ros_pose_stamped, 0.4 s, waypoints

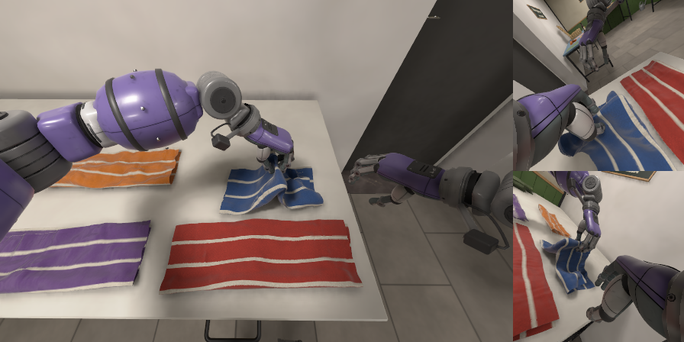R 408 -240 907, 24 20 -95, 73 61 31, 45, tips 15 17 125, 21 77 126, 4 77 126, -12 77 122. L 473 -42 897, -2 -1 -100, -7 100 -1, 0, tips 16 -43 122, 21 -58 125, 4 -58 124, -13 -56 122. Base. Head 0 52. Camera 170 0 1279, 62 0 -79, 0 -100 0
right_pose: {position: {x: 0.4083, y: -0.2398, z: 0.9072}, orientation: {x: 0.418, y: 0.895, z: 0.143, w: 0.067}}
right_gripper: {position: 0.0448}
right_thumb: {thumb_x: 0.0153, thumb_y: 0.0169, thumb_z: 0.1246}
right_index: {index_x: 0.0211, index_y: 0.0767, index_z: 0.1257}
right_middle: {middle_x: 0.0039, middle_y: 0.0767, middle_z: 0.1256}
right_ring: {ring_x: -0.0124, ring_y: 0.0770, ring_z: 0.1217}
left_pose: {position: {x: 0.4732, y: -0.0419, z: 0.8971}, orientation: {x: 0.035, y: -0.999, z: 0.006, w: 0.008}}
left_gripper: {position: 0.0003}
left_thumb: {thumb_x: 0.0164, thumb_y: -0.0428, thumb_z: 0.1219}
left_index: {index_x: 0.0212, index_y: -0.0580, index_z: 0.1247}
left_middle: {middle_x: 0.0040, middle_y: -0.0583, middle_z: 0.1242}
left_ring: {ring_x: -0.0130, ring_y: -0.0558, ring_z: 0.1215}
base: {forward: 0.0000, left: 0.0000, turn_left: 0.000}
head: {pan: 0.000, tilt: 0.907}

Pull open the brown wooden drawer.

right_pose: {position: {x: 0.4083, y: -0.2398, z: 0.9070}, orientation: {x: 0.418, y: 0.895, z: 0.143, w: 0.067}}
right_gripper: {position: 0.0445}
right_thumb: {thumb_x: 0.0151, thumb_y: 0.0165, thumb_z: 0.1245}
right_index: {index_x: 0.0211, index_y: 0.0765, index_z: 0.1257}
right_middle: {middle_x: 0.0039, middle_y: 0.0766, middle_z: 0.1256}
right_ring: {ring_x: -0.0125, ring_y: 0.0768, ring_z: 0.1217}
left_pose: {position: {x: 0.4698, y: -0.0375, z: 0.9848}, orientation: {x: 0.020, y: -0.999, z: 0.027, w: -0.001}}
left_gripper: {position: 0.0000}
left_thumb: {thumb_x: 0.0172, thumb_y: -0.0528, thumb_z: 0.1179}
left_index: {index_x: 0.0204, index_y: -0.0510, index_z: 0.1224}
left_middle: {middle_x: 0.0041, middle_y: -0.0564, middle_z: 0.1232}
left_ring: {ring_x: -0.0129, ring_y: -0.0554, ring_z: 0.1214}
base: {forward: 0.0001, left: 0.0000, turn_left: 0.000}
head: {pan: 0.000, tilt: 0.909}
